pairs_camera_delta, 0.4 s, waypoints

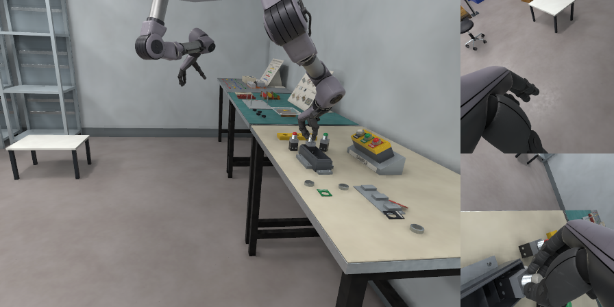R 305 -66 1181, 25 82 51, -58 -30 76, 13, tips 15 32 124, 21 58 125, 5 61 125, -12 43 55, -28 40 51. L -188 -382 1604, 30 80 53, 94 -15 -30, 96, tips 15 12 123, 26 -105 124, 5 -106 125, -16 -106 122, -40 -102 103. Base. Camera 1211, 4 -94 -34

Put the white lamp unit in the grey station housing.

R: position x=-1 y=+10 z=+3 rotation rx=-0.1 ry=+0.0 rz=+0.0 grip=-13 thumb thumb_x=+0 thumb_y=+8 thumb_z=-2 index index_x=+0 index_y=-2 index_z=+0 middle middle_x=+0 middle_y=-6 middle_z=-3 ring ring_x=+0 ring_y=+0 ring_z=+0 little little_x=+0 little_y=+0 little_z=+0 | L: position x=+0 y=+0 z=+0 | base forward=+0 left=+0 turn_left=+0.0
